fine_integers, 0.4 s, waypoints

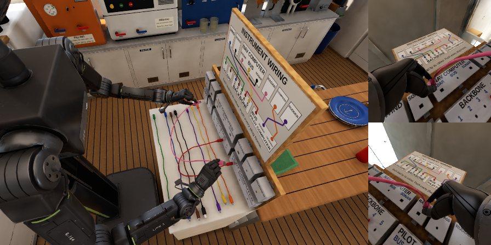R 540 -168 993, 82 46 -34, 27 22 94, 4, tips 13 27 105, 13 50 106, 5 38 52, -9 36 47, -18 35 43. L 541 155 993, 82 -46 -34, -28 21 -94, 3, tips 12 -29 104, 13 -51 105, 5 -38 52, -8 -36 47, -18 -35 42. Base. Camera 353 -406 1661, 13 56 -82, 97 -24 -1
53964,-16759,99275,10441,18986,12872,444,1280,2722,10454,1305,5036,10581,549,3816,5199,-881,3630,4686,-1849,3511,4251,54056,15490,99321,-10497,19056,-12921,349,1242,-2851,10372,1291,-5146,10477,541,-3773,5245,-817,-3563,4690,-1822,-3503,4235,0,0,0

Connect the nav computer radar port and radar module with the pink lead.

57000,-14701,97747,8172,17826,16533,0,1587,5157,9436,1788,2637,9479,549,3817,5302,-892,3654,4676,-1816,3510,4245,57007,12921,97691,-8130,17968,-16650,0,1545,-4957,9518,1689,-3109,9580,531,-3731,5318,-828,-3530,4720,-1796,-3505,4223,-40,-1,-2
